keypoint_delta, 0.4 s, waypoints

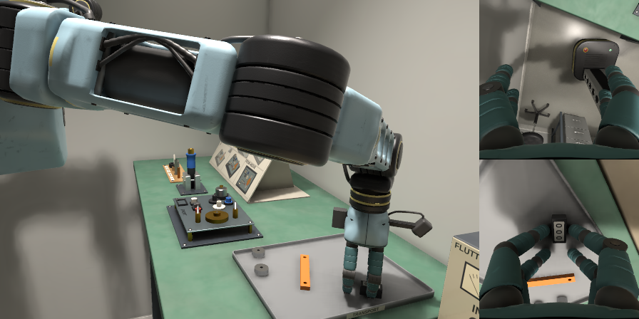R 207 350 538, 0 100 0, -33 0 -94, 23, tips 19 -19 131, 19 20 131, -19 19 131, -19 -20 131. L -405 100 1031, 0 100 0, 58 0 -81, 112, tips 19 66 131, 19 -66 131, -19 -66 131, -19 66 131. Base. Camera 373, 0 26 97, 100 -2 0

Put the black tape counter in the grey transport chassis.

R500500500496500489504500511t500507500i500495500m500492500r500506500 L500500500 B500500500
